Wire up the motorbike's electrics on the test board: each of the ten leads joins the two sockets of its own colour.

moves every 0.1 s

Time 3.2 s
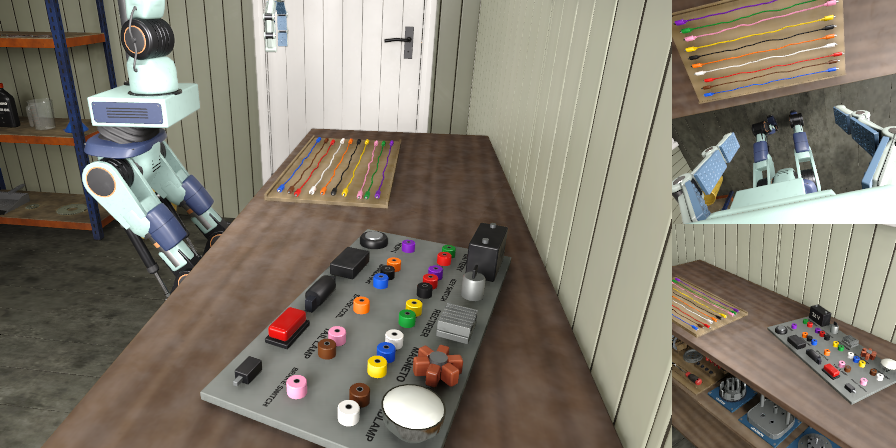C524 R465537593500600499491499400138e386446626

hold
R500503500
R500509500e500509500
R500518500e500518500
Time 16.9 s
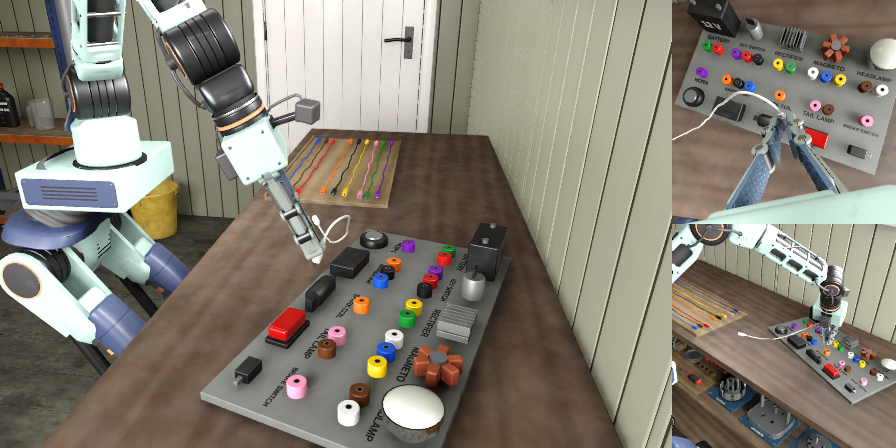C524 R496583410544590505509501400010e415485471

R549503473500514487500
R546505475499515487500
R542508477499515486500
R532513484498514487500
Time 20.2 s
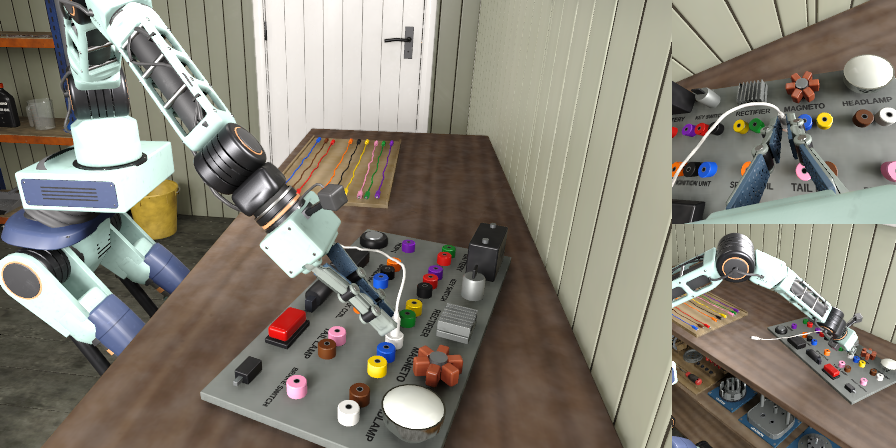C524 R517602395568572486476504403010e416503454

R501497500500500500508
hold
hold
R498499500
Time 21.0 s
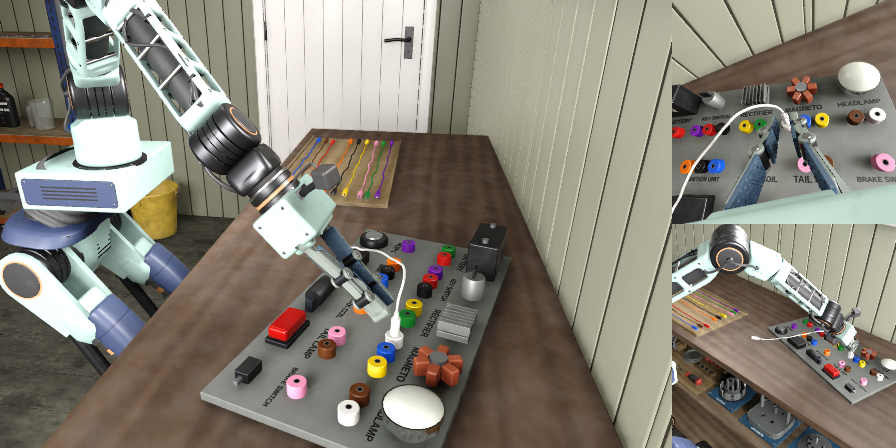C524 R515597396568572483474502404019e414496459

R489463523502508511500
R492462530504510515500
R494465534507512517500
R494475535509514519500
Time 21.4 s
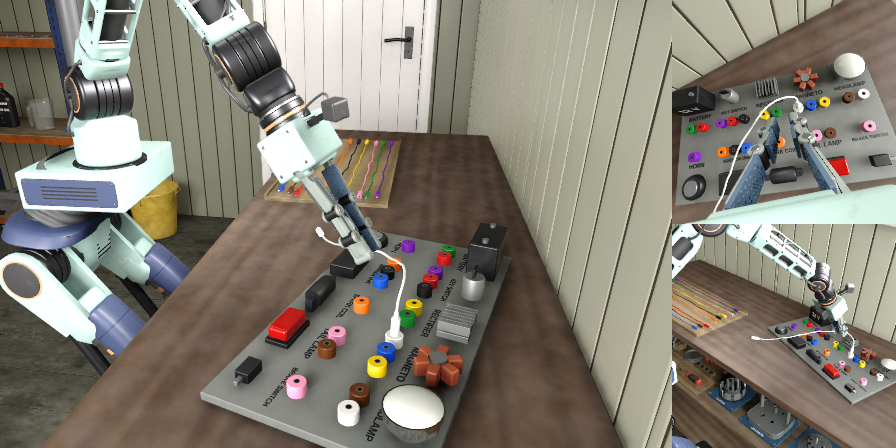C524 R511580409550584479460501408019e424483483

R494485536510514520500
R495493536510514519500
R495498536511514519500
R494500536513514518500
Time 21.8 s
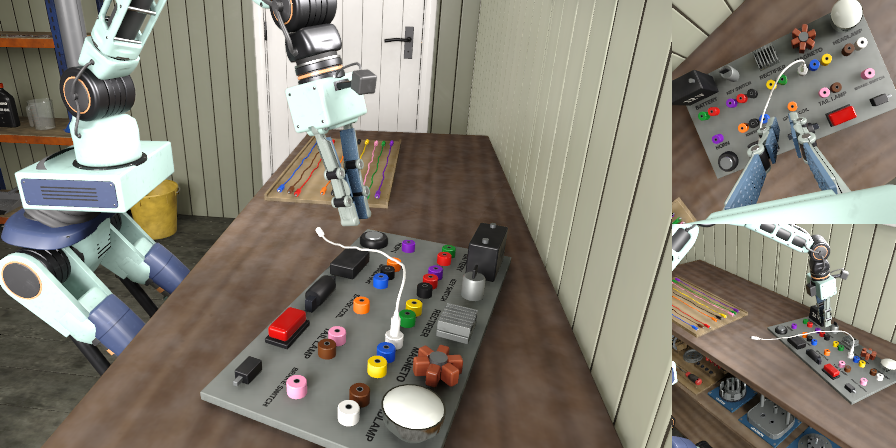C524 R509575422525596484444501417019e434484494

R494501536514514518500
R494500535514514517500
R496501535515514516500
R495502535517513514500
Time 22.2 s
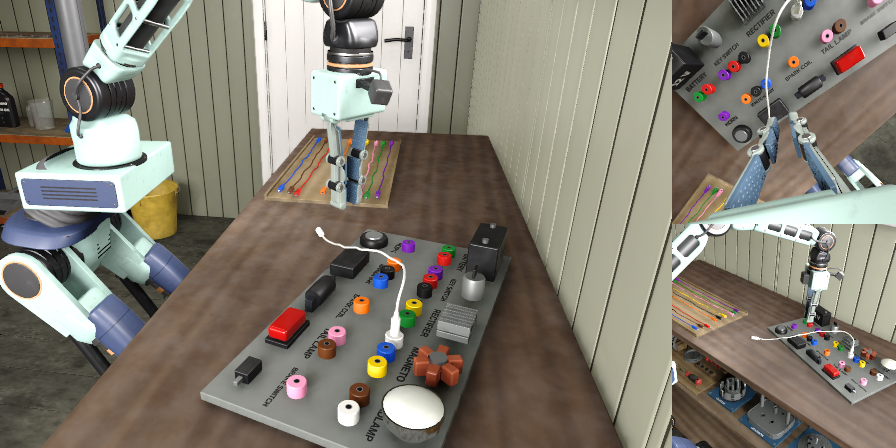C524 R506575437498600501427500431019e443493494

R494502534518513513500
R494504534518514513500
R494508533518514512500
R494514533519514511500
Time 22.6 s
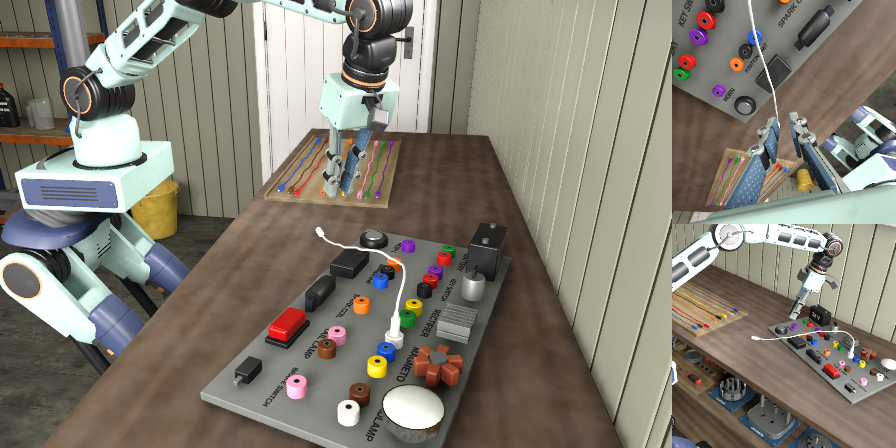C524 R504577454482593532414500450019e449503487

R493520532519513510500
R493528531519512508500
R493535528518512506500
R494537523515511505500
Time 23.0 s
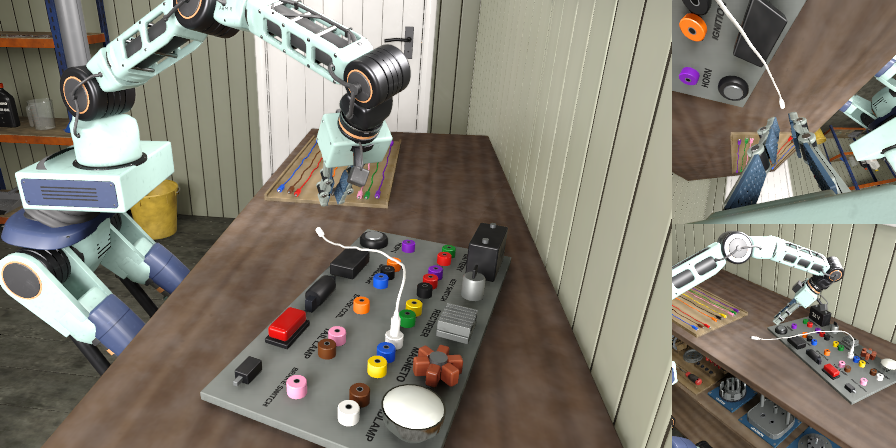C524 R501586466479580556406500465019e451511482

R495535518511508504500e507518493
R497526513508505502500
R498518508505503501500
R499510503502502500500
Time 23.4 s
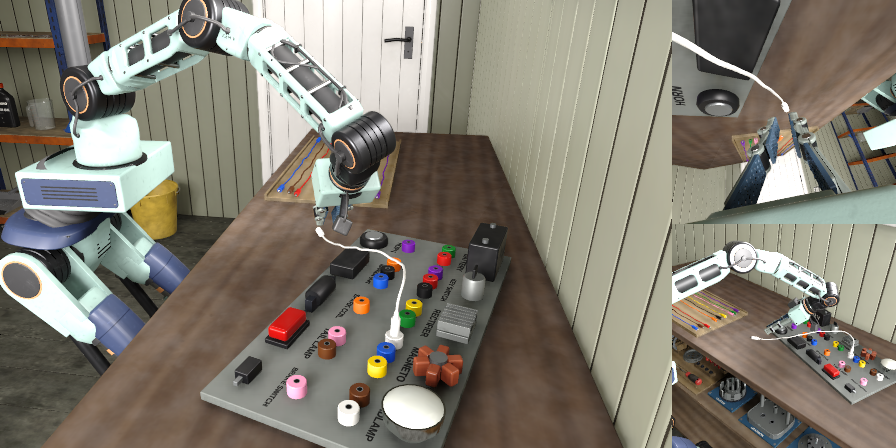C524 R499600473482568571403500476019e453518479

hold
hold
hold
hold
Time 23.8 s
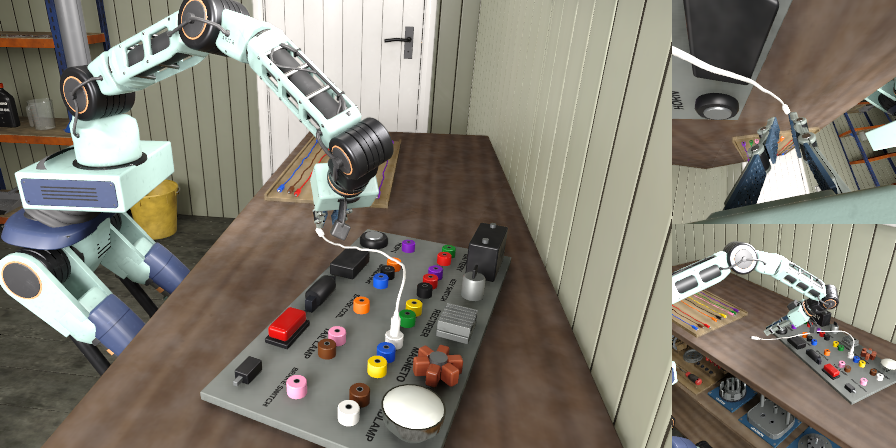C524 R499601473483568571403500476019e453518479

R499501504499499500500
R497503509498499500500
R494506517496498499500
R492509522495498499500
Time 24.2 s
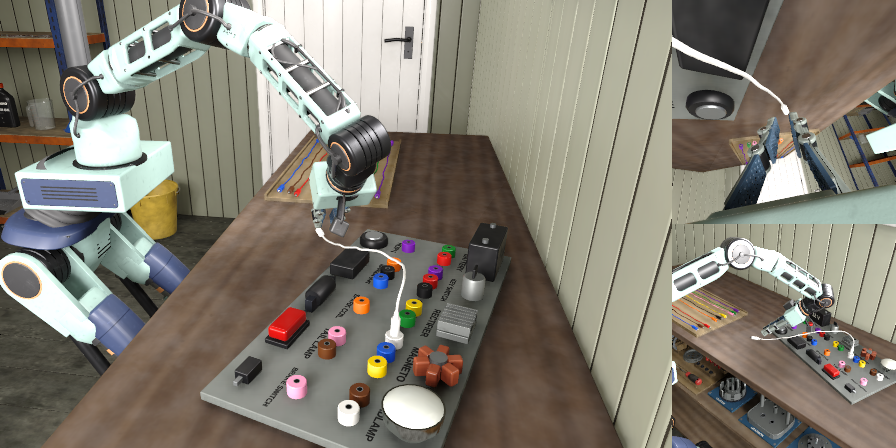C524 R498603477482570569403500475019e453514483

R493511522495498499500
R495512516496498499500
R497511509
R499510503
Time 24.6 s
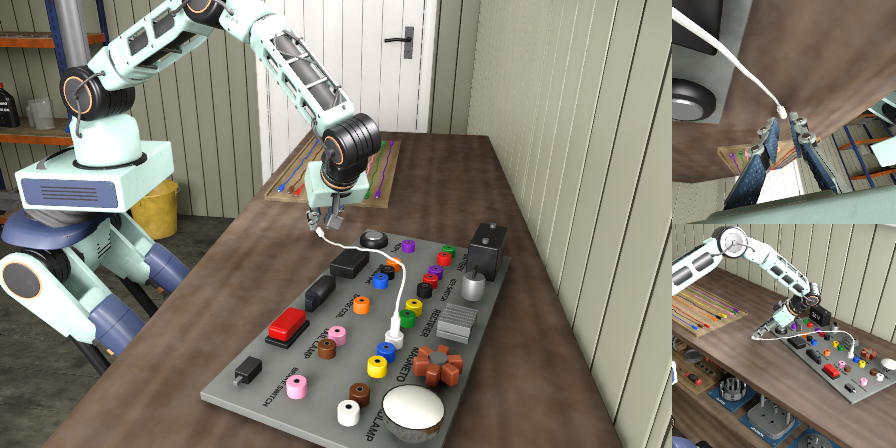C524 R495608485482574564404500472019e453508489

R500509500
R501507499
R500504500
R500502500
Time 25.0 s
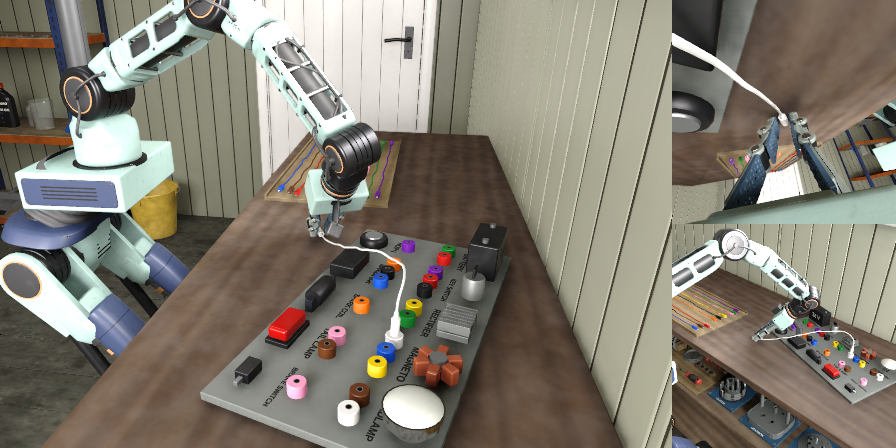C524 R495611485481574564404500472019e453510488

R500500500
hold
R500500500500500500481
R500500500
hold
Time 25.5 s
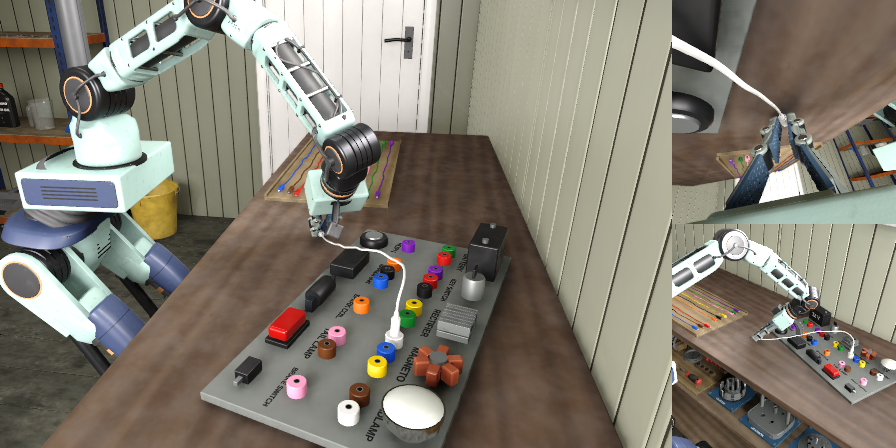C524 R495611485481574564404500472011e454510488

hold
hold
hold
R500499500
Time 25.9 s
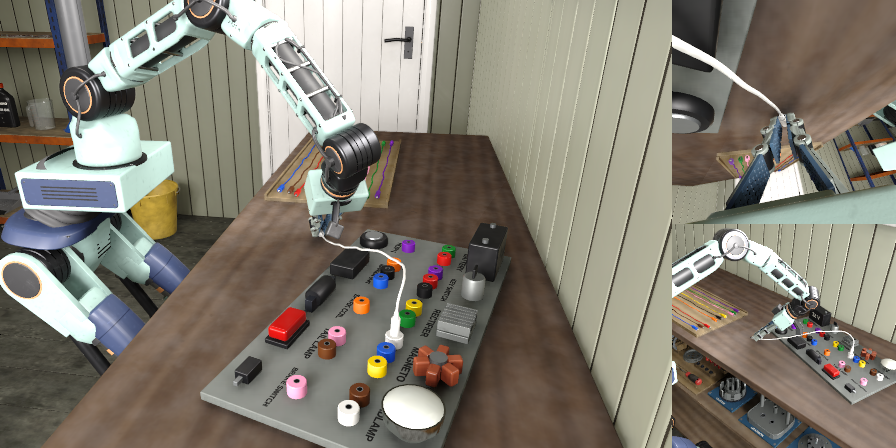C524 R495611485481574564404500472010e454510488

R500494499499500500500
R501487498498500500500
R501477496495499499500
R502467492493498498500
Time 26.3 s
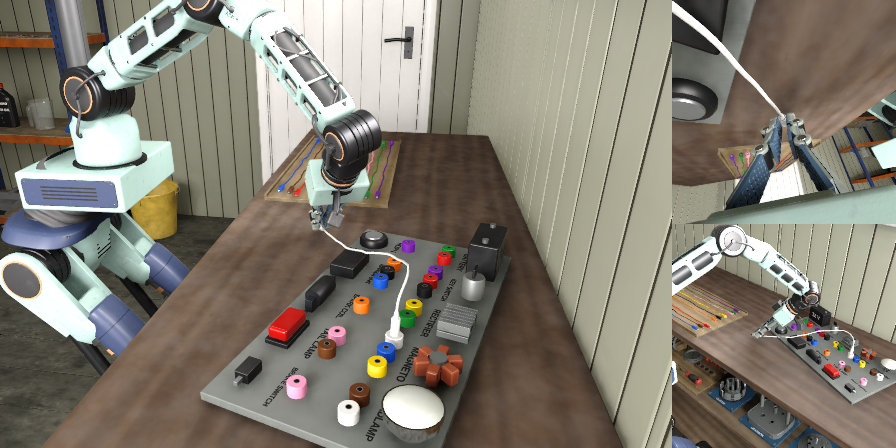C524 R496607484482576563404500472010e452506490

R503458484490496497500
R504453476488494496500
R504452470486492495500
R505455464485490494500
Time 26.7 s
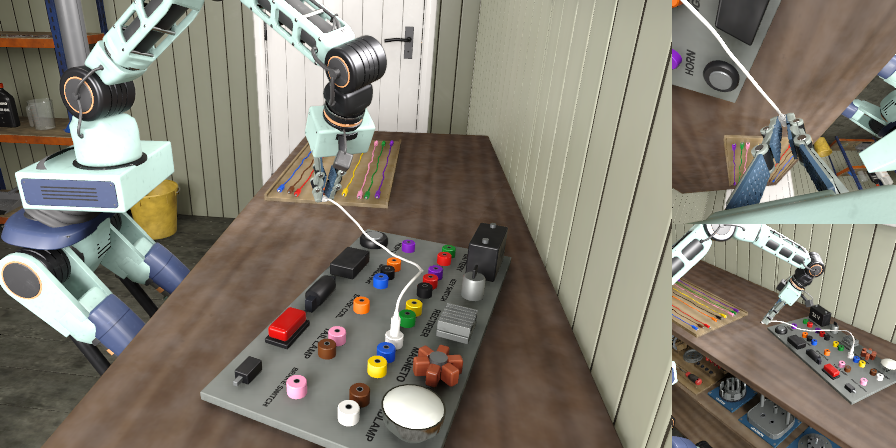C524 R497586474483587545407500464010e446495495

R506465458485490494500
R506476453485490493500
R505487448485490492500
R505494446486491492500
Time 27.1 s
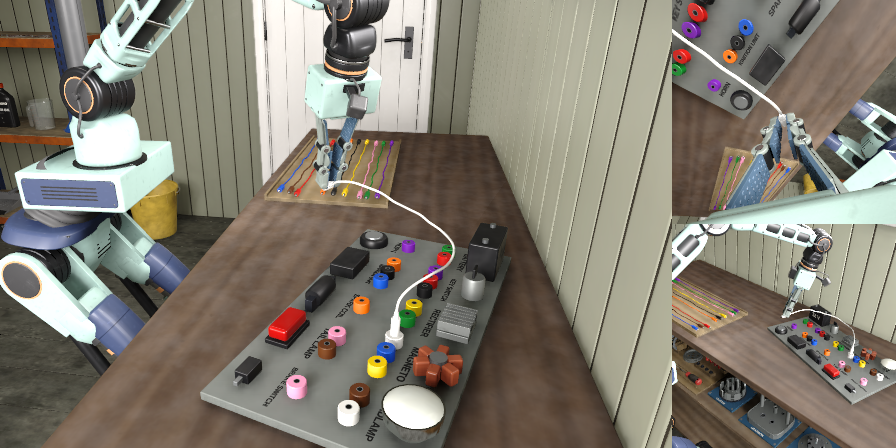C524 R500574454488597522413500450010e443492495

R505497445486491492500
R504498445486491491500
R503498445486490490500
R504499445487490489500e493497493
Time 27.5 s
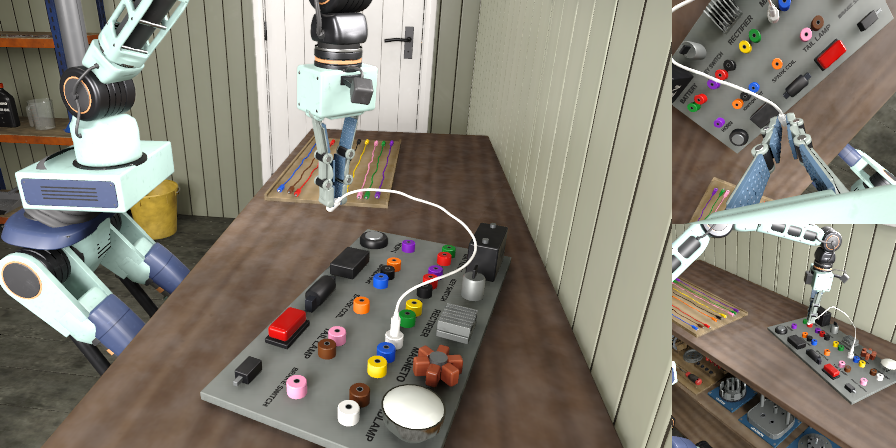C524 R501573430498600501421500438010e440492490

R504499446488491489500
R503499445487491489500
R502500444488491488500
R502500445488491487500
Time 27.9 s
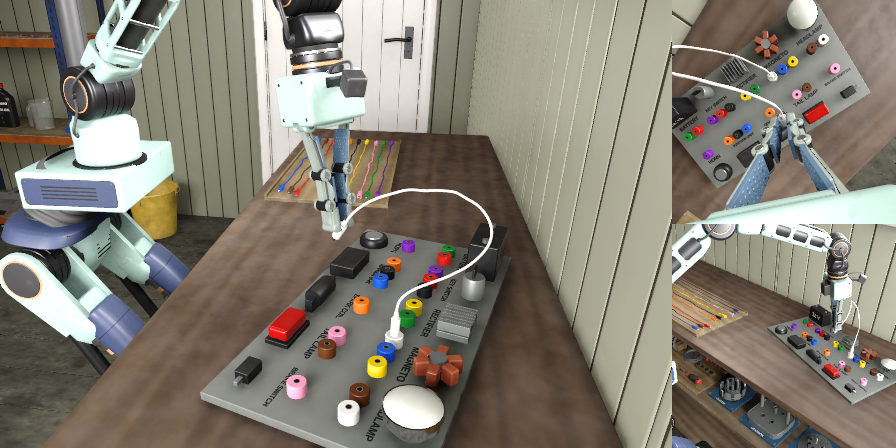C524 R503572406515598485431500428010e437492484

R502501443489491487500
R502501445490491487500
R502502443490490486500
R501504445490490485500
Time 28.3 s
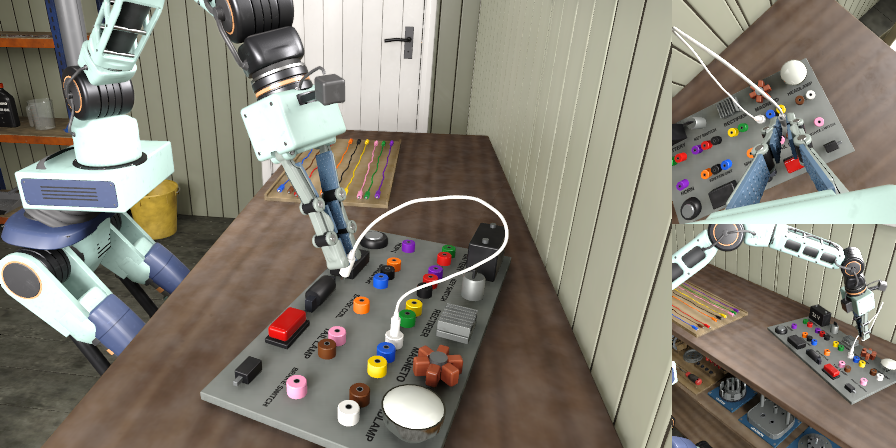C524 R504572381536590474442500418010e431495472

R500515451490491485500
R500529461491491485500
R499538476493492487500
R497540488495495490500
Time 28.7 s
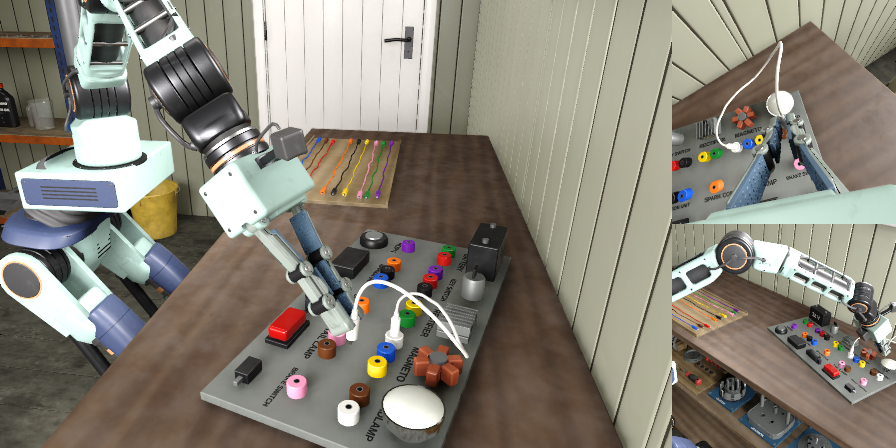C524 R503583364557577470454500411010e421503457

R498533497497497493500
R500524500
R500517501500499499500
R501511501
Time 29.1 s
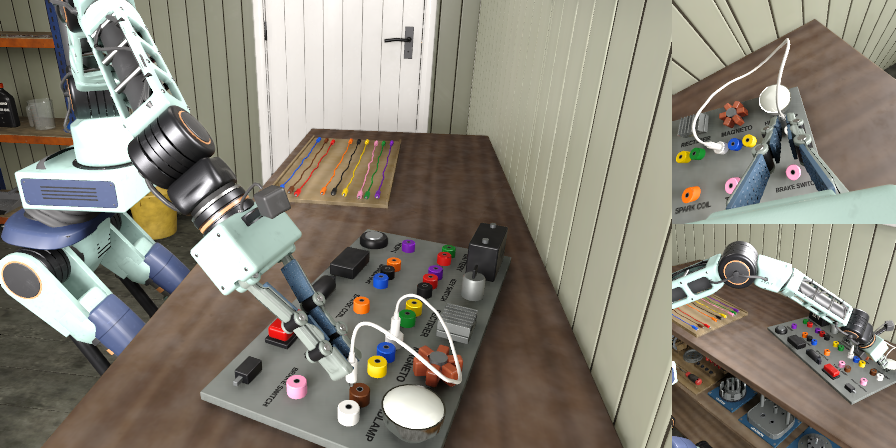C524 R503594363563572470457500410010e416507452

R499506500
hold
hold
hold
hold
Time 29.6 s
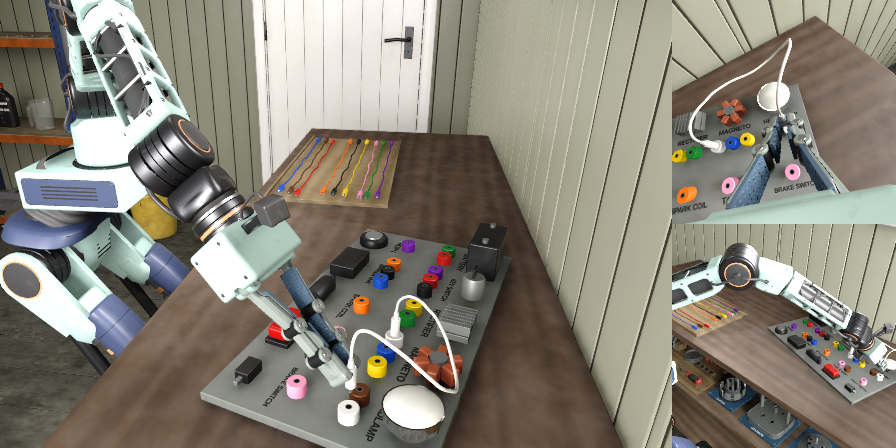C524 R503595363563572470457500410010e416508451

R500503500499500500500
R500507499
R499510498499500500500
R499511498
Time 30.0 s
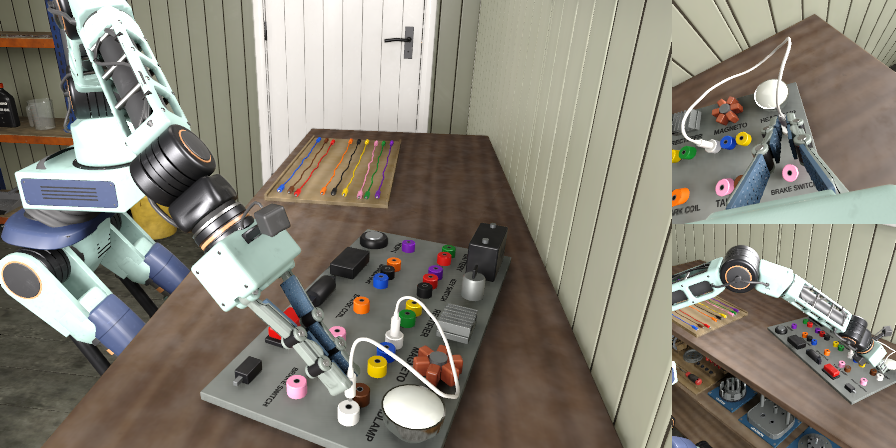C524 R502598362562572469457499410010e416509450

R499512500500500501500
R500513501
R499514502501500502500
R499519503502500503500
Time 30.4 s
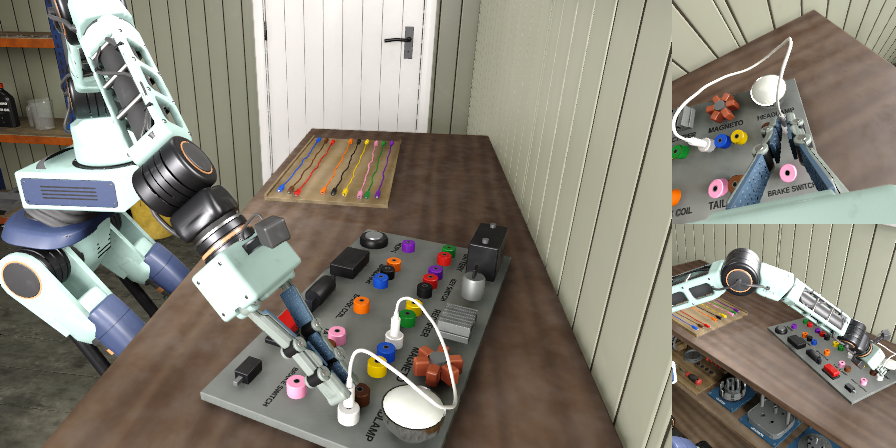C524 R502601362562572469457498410010e416511449

R499520504503500503500
R499519504
R499519504503499503500
hold
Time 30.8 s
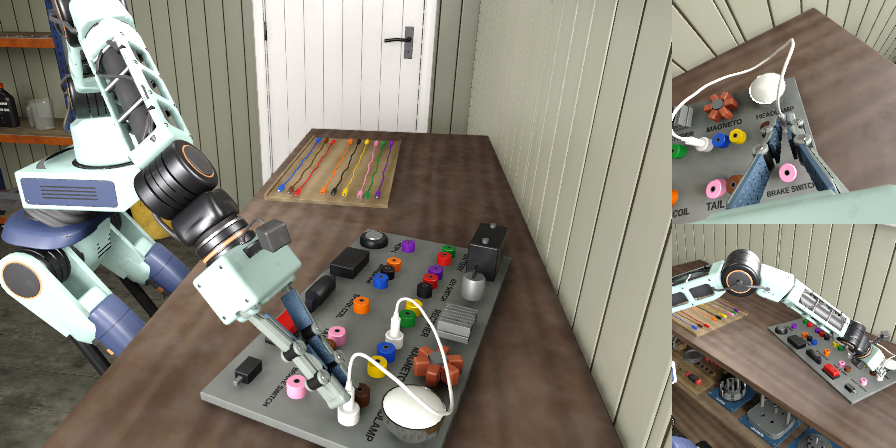C524 R502602362562572469457498410010e416512449

R499514503503499502500
R500508502502500501500
R501502501501500500500
R501498500500500500500
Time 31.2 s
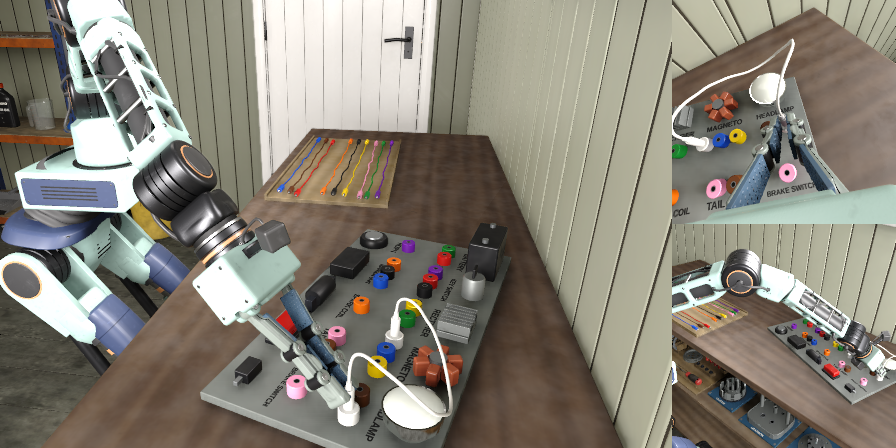C524 R502602362562572469457498410010e416511449

R501497500
R501496500
hold
hold
R501497500500500499510
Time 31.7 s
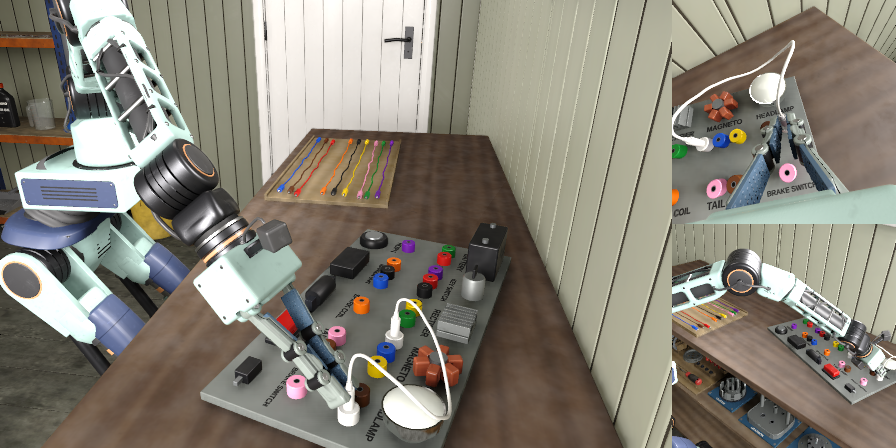C524 R502602362561573469457498410010e416511449

R501497500499500499505
hold
hold
R498499501501500499500
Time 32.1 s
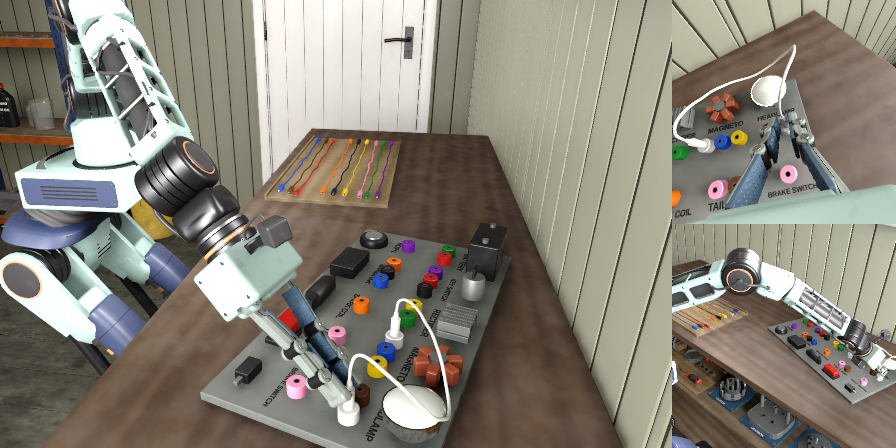C524 R503601362562572468457498410016e416511449

R496494502
R492485504501499500500e498488506
R489476507502497501500
R490467511503493504500
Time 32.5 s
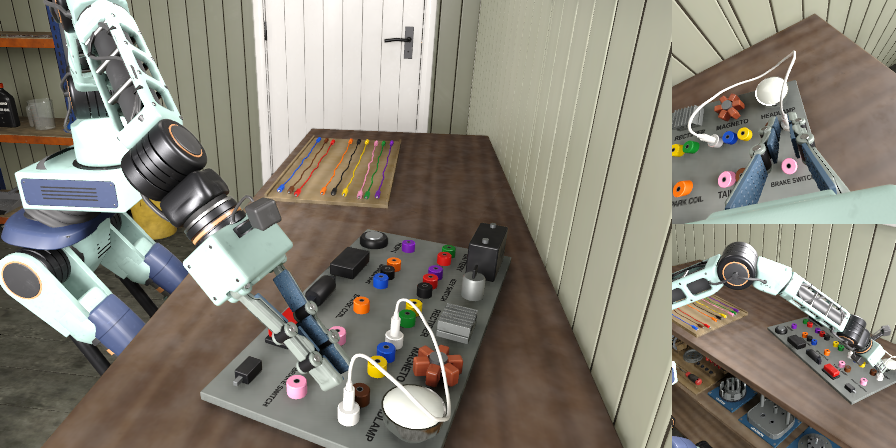C524 R500595364563572471459499409015e414506452

R493463517504488508500
R498464525504485512500
R500468531504483515500
R502476538504482515500
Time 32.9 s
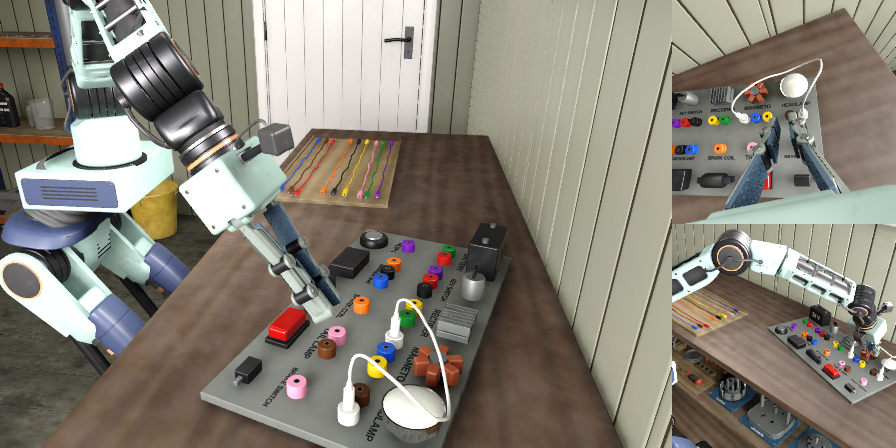C524 R498580374555583487478499402015e418500457

R503486547503483515500
R504494553501485514500
R505497557501486513500
R504499558500486512500
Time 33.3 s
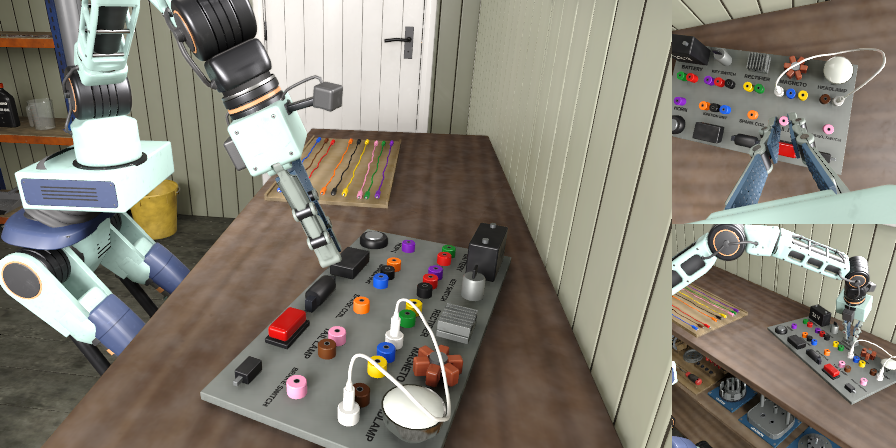C524 R499575396538592500501499400015e423494467

R504500558500486512500
R504500558499486512500
R504501558499487512500
R505500559498487512500
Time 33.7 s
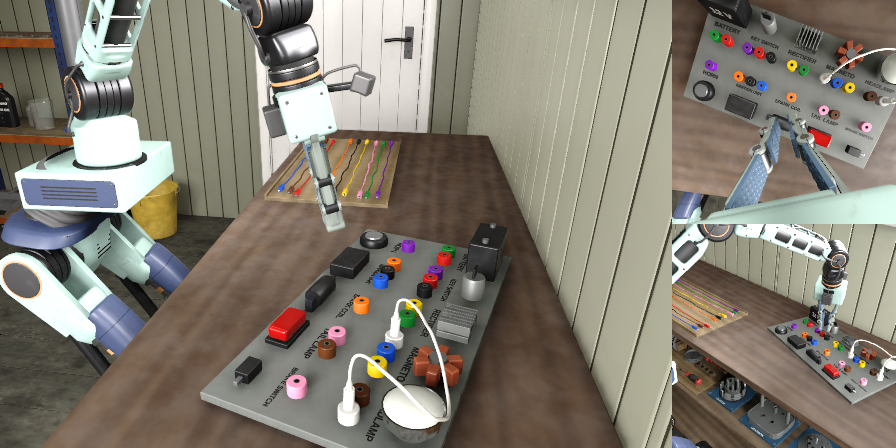C524 R501575421521598504521499402015e426486480

R505500558497487512500
R505500558497487511500
R505500558497486511500
R504500559496486511500
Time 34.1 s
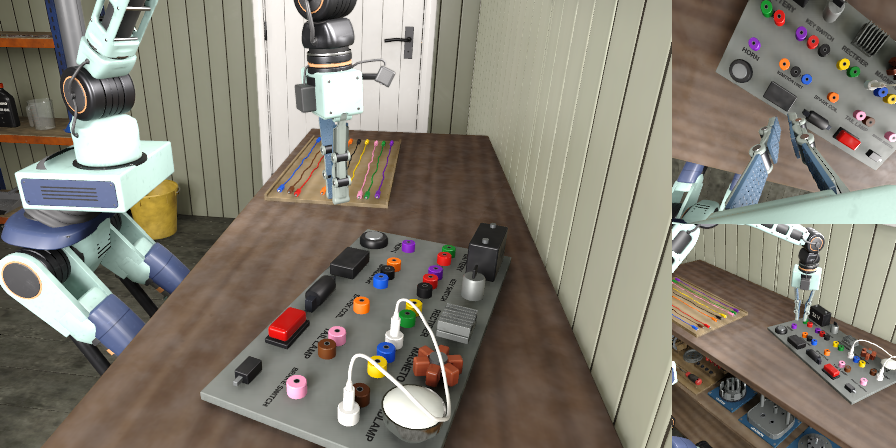C524 R503575443506600501538499407015e430482493

R505501560495487511500
R504501559495487510500
R505501559494487510500
R504500559494487510500
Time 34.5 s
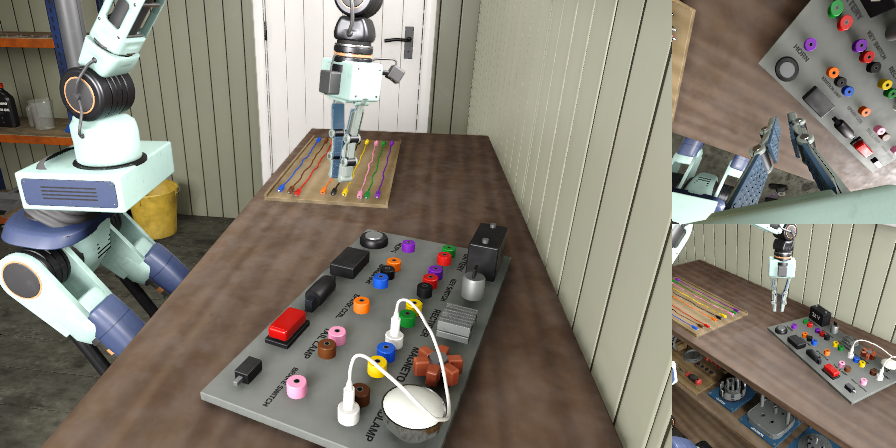C524 R505575473489599491558499418015e433480506

R505501560493487509500
R505501560493487509500
R504501561493487509500
R504501560492486508500
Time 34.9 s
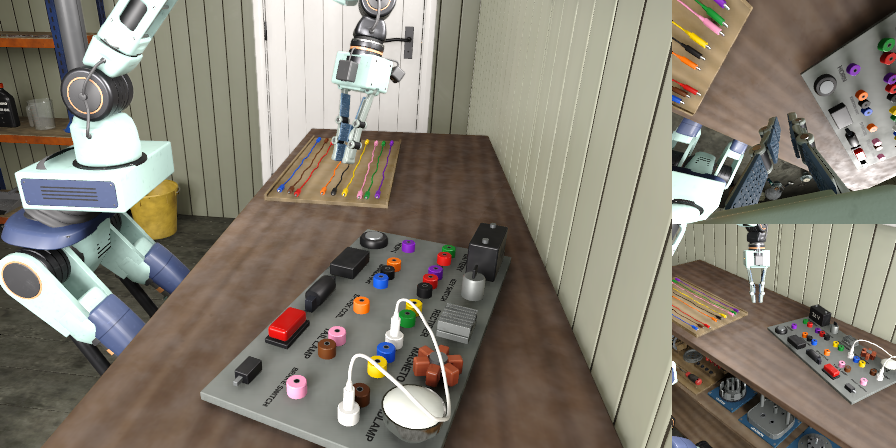C524 R507576499479595477573500431015e438482519

R504501560491486507500
R504503561491487507500
R504507560490487507500
R504514556489485507500
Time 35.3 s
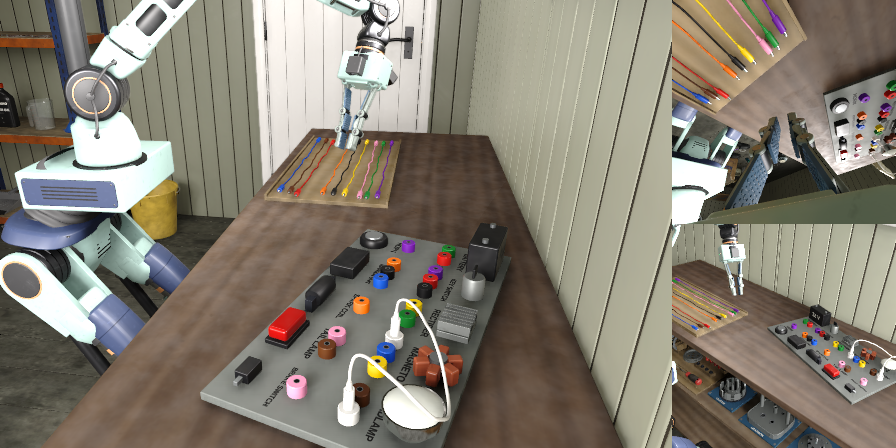C524 R509577526476588459585499448015e444489535

R503522552489485506500
R502529546488485506500
R502535539488485505500
R502537530489486503500
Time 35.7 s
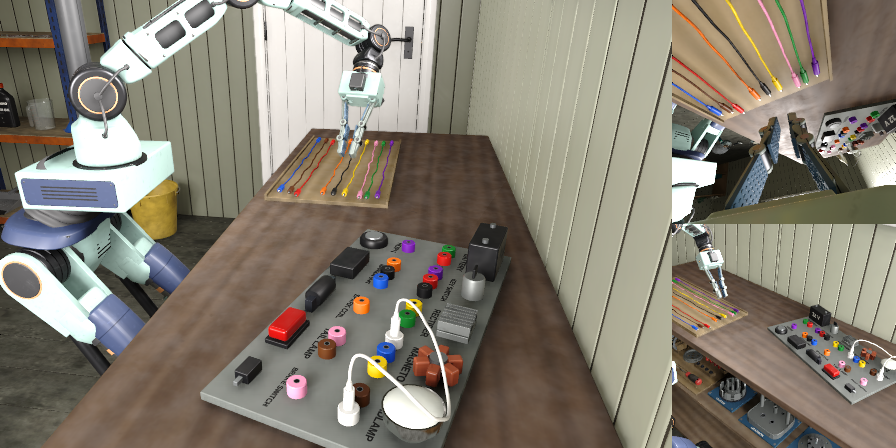C524 R510589546480577439595500469015e450504553

R501534522491488502500
R501526515493491501500
R500516508496495501500
R500509504498497501500
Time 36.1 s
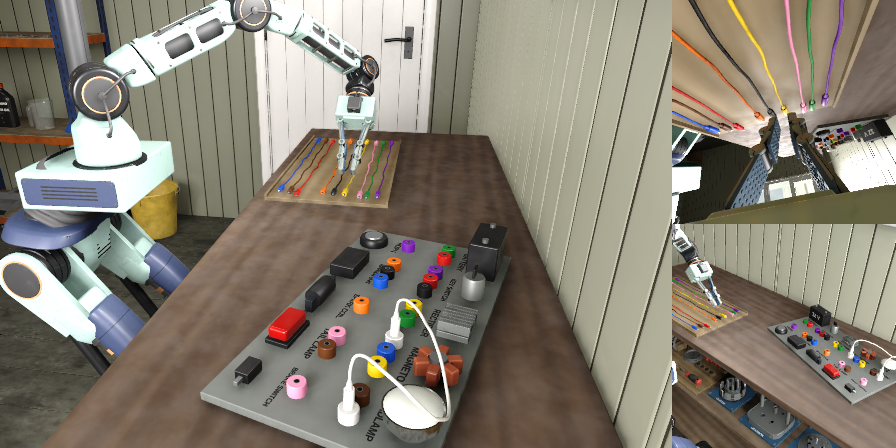C524 R510600553487569429598499481015e452514563

hold
hold
hold
hold
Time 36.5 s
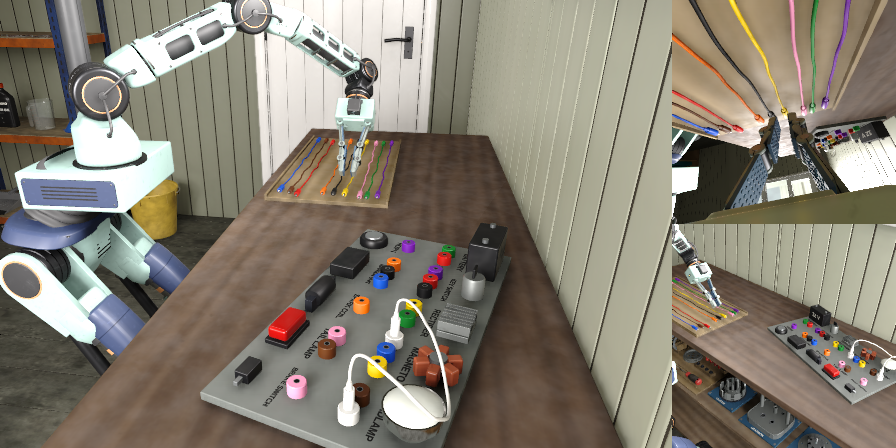C524 R510601554488568428599500483015e452515563

R499501497501500500500
R499501492
R498502485502500499500
R497504480
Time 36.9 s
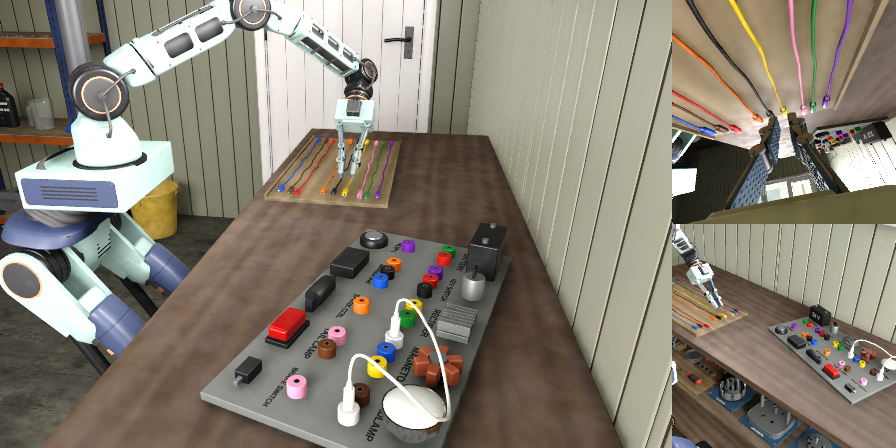C524 R510602551488569429599500483016e452512561

R497506480502500500500
R498509485
R499510493
R499510498
